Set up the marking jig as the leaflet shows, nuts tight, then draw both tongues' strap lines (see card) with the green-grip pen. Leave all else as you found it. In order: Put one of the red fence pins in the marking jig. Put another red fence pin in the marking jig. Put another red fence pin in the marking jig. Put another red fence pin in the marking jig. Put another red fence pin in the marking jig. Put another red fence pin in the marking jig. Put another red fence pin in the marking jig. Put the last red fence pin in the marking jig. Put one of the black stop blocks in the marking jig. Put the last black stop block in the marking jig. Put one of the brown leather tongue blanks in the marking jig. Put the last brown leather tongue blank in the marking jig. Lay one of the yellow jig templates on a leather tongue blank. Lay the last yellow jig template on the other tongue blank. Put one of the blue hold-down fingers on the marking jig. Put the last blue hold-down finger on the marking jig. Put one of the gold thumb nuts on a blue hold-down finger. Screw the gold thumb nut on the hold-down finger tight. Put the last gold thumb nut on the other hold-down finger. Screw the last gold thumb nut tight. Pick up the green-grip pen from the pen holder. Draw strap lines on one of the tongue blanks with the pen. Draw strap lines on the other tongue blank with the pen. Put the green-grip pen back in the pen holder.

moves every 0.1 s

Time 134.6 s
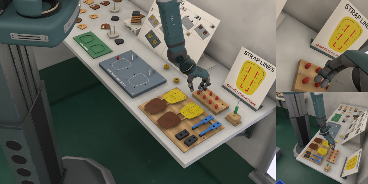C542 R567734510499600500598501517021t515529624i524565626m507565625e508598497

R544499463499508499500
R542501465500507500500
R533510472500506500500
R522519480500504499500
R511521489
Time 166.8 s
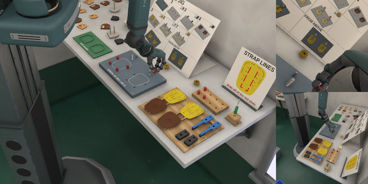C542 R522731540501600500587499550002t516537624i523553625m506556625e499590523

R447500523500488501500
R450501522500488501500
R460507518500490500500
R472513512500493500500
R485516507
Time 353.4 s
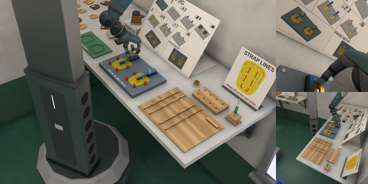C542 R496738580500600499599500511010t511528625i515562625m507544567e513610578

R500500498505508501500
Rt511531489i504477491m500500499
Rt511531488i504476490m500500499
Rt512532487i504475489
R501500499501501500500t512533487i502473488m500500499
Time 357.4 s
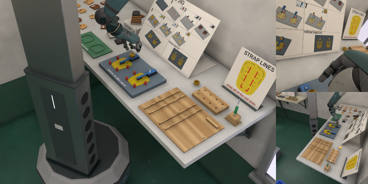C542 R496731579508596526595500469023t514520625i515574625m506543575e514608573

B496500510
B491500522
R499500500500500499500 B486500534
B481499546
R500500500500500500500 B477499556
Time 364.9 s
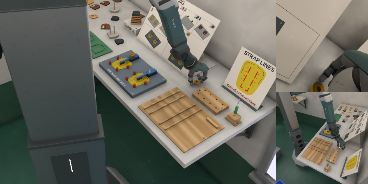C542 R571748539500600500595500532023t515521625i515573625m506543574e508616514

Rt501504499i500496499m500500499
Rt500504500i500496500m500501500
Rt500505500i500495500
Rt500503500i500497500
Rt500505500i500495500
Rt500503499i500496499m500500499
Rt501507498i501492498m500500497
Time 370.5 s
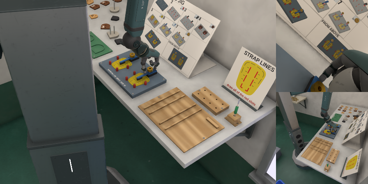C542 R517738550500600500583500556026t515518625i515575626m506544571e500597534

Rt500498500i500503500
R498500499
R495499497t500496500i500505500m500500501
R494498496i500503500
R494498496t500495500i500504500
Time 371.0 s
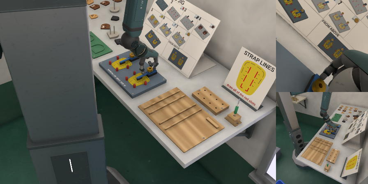C542 R515738549500600500583500556032t514515625i515580626m506544574e500597534

R495499496t501496500i500503500
R495499496
R497499492500502500500
R499500489500503500500
R498500488
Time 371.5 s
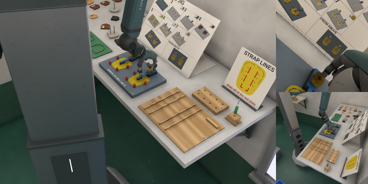C542 R513737546500600500584500554038t515511625i515585626m506544574e500597533

R496500488500502500500
R493500490
R491500493i501497500
R489500496i501495500
R487501499500498501500i502494500
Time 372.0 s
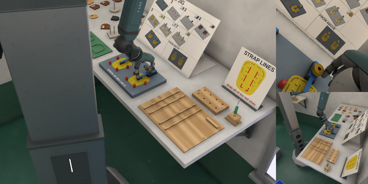C542 R510737541500600500585500552039t515511625i514586625m506544574e501598531

R487501504499497500500i502494500
R489500508500496500500i503495500
R492500512500496500500i503498500
R495501514500496500500
R500501515500496500500i502504501
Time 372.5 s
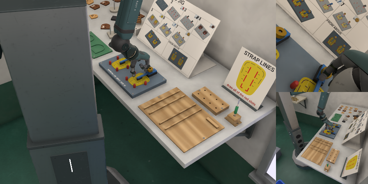C542 R505737545500600500582500557034t515511625i516576625m506544574e499598535

R503500514i501506501
R507500512i501508501
R510500509i500508500
R512500506i499509500
R513500502500501500500
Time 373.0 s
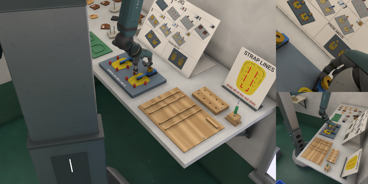C542 R509737549500600500581500558038t515511625i517584626m506544574e498597537

R512500497500503500500i498505500
R510500493500503500500i498501500
R507499491500503500500i499498500
R504499490500503500500i499496500
R501500489500503500500
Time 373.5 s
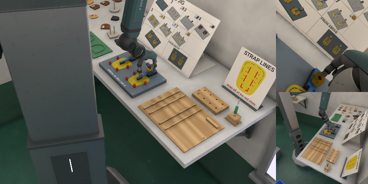C542 R513737546500600500584500554039t515511625i515586626m506544574e500597533

R497501488500502500500i500495500
R493500490
R491500493
R489500496i501494499
R487500499500498500500
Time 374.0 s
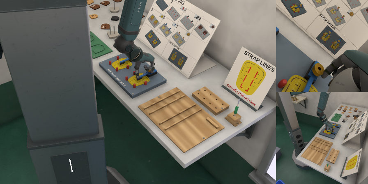C542 R510737541500600500585500552039t515511625i514585625m506544574e501598531

R487500503500497500500i502494500
R489500508500496500500i502496500
R492501512500496500500
R496501514500496500500i502502501
R500501514500497500500i502505501
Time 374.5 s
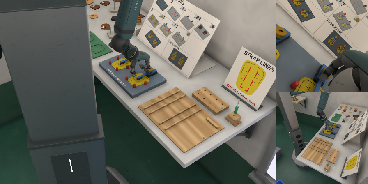C542 R505737545500600500582500557034t515511625i516576625m506544574e499598535

R503500514500497500500i501507501
R507500512i500508501
R510500510i500509500
R512500505500501500500i499509500
R513500501500502500500i499508500
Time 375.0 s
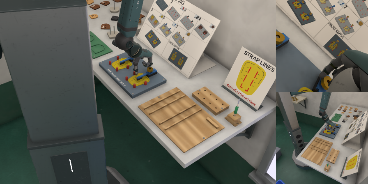C542 R509738549500600500581500558038t515511625i517583626m506544574e498598537

R512500497500503500500i498506500
R510500494500503500500i498502499
R508499491500503500500i499497500
R504499489500503500500i500496500
R500500488500503500500i500496500
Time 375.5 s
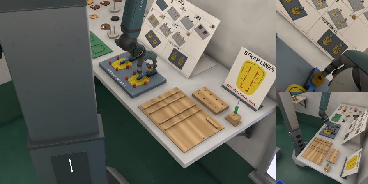C542 R513737545500600500584500553039t515511625i515586625m506544574e500597533

R497500489500502500500i500496500
R493500490i500495500
R491500493i500495500
R489501496
R487501499500498500500i501495500
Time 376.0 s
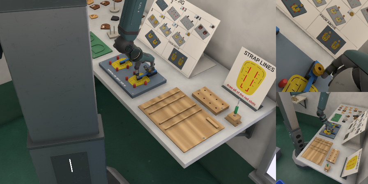C542 R509738541500600500585500552038t515511625i513585625m506544574e501598531

R488500504500497500500i502494500
R489500508500496500500i503495500
R492501512500496500500
R496501514500496500500i503502501
R500500514500497500500i502505501
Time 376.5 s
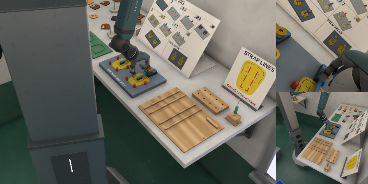C542 R505738544500600500582500557034t515511625i516576625m506544574e499599535

R503500514500497500500i501507501
R507500512i500508500
R510500509i499508500
R512500505500501500500i499508500
R513500502500502500500i498507500
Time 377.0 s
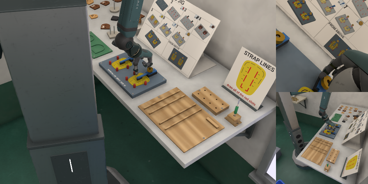C542 R509738549500600500581500558037t515511625i517583626m506544574e498598537

R512499498500503500500
R510499494500503500500
R507500495i499498500
Ri500496500
hold
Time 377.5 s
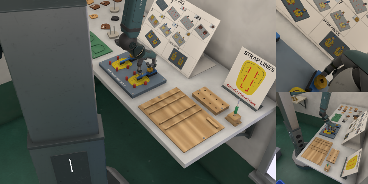C542 R513738547500600500583500556039t515511625i515586626m506544574e500597534

Ri500497500
R500500499i500496500
R501500495500502500500
R501500491500503500500
R499500489500503500500i500496499
R497500489500502500500
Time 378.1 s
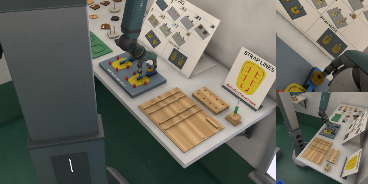C542 R513738545500600500585500553039t515511625i515585626m506544574e501598532

R493500490i500495500
R490500492i500495500
R488500495i501494500
R487500499500498500500i501493500
R488500504500497500500i502494500
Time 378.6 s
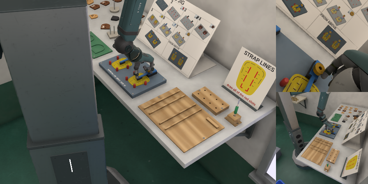C542 R509738541500600500585500553037t515511625i513582625m506544574e501598532

R489500508500496500500
R492501511500496500500
R496501513500496500500i502503501
R500500514500497500500i502505501
R503500514500497500500i501507501
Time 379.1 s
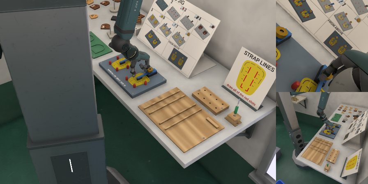C542 R505738545500600500582500557034t515511625i516576625m506544574e498599536

R507500512i501508501
R510500510i500509501
R512500506500501500500i499509500
R513499502500502500500i499507499
R512499497500503500500i498505499
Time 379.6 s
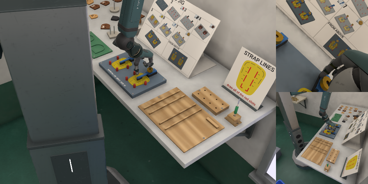C542 R509738549500600500581500558038t515511625i517585626m506544574e498598536

R510500493500503500500i499499500
R507500491500503500500i499496500
R504500490500503500500
R500500488500503500500
R496500488i500496500
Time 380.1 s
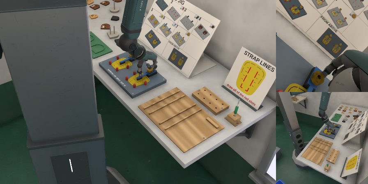C542 R513738545500600500585500553039t515511625i515585625m506544574e501598532

R493500490500501500500i500496500
R491500492i500495500
R489500496500499500500i500494500
R488500499500498500500i501494500
R487500504500497500500i502494500
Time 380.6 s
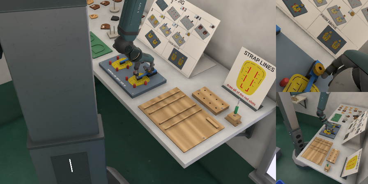C542 R509738541500600500585500553038t515511625i513584625m506544574e501599532

R489500508500496500500
R492501512500496500500
R496501514500496500500i502502501
R500501514500497500500i502504501
R503500514500497500500i502506501
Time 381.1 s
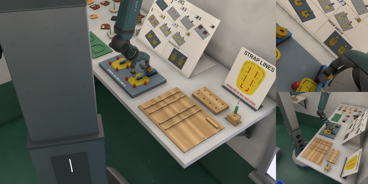C542 R505738545500600500582500557034t515511625i515576625m506544574e498599536

R507500512i501508500
R510500510i500509500
R512500506500501500500i499509500
R513499502500502500500i499508500
R512499497500503500500
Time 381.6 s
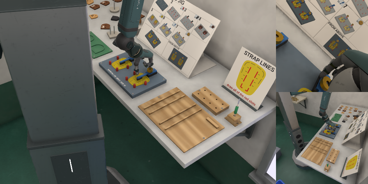C542 R510738549500600500582500558039t515511625i517585626m506544574e498598536

R510500493500503500500i498500500
R507500491500503500500i499497500
R504500490500503500500i499496500
R500500489500503500500
R497500488i500496500
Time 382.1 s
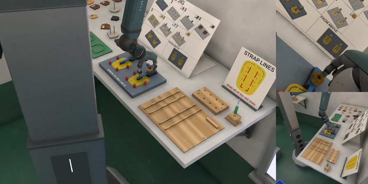C542 R513738545499600500585500553039t515511625i515586626m506544574e501598532

R493500490500501500500
R491500492i500496500
R489500496500499500500i500495500
R487500499500498500500i501494500
R487500503500497500500i502493500
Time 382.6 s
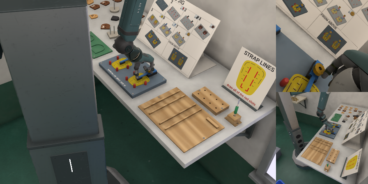C542 R510738541500600500585500552039t515511625i513586625m506544574e501599532

R489500508500496500500
R492501512500496500500i503498500
R496501514500496500500
R500500514500497500500i502504500
R504500514500497500500i501506500
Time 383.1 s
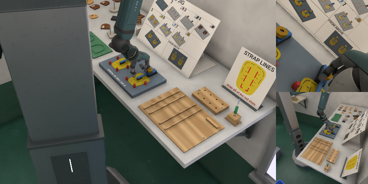C542 R505738545500600500582500557034t515511625i516576625m506544574e498599536

R507500512i501508500
R510500510i500509500
R512500506500501500500i499509500
R513499502500502500500i499508500
R512499497500503500500i498506500
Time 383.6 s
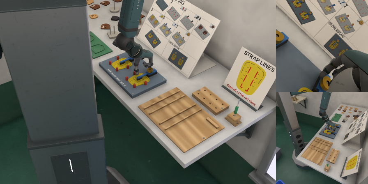C542 R510738549500600500582501558038t515511625i517584625m506544574e498598536

R510500493500503500500i498503500
R507500491500503500500i499498501
R504500490500503500500i499496501
R501500489500503500500
R497500488500502500500i500496500
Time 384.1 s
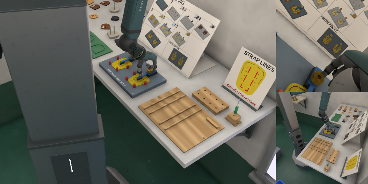C542 R513738545499600500585500553039t515511625i515586626m506544574e501598532

R493500490
R491500493i500496499
R489500496i501495499
R488500499500499500500i501494500
R487500503500497500500i502494500
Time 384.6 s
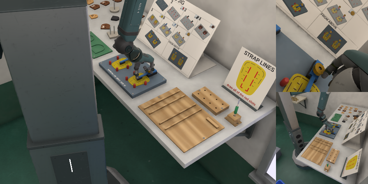C542 R509738541499600500585500552039t515511625i513585625m506544574e501599532

R488500508500496500500i503494500
R491500512500496500500
R495501516500495500500
R499501515i502503501
R503500514500497500500i501506501
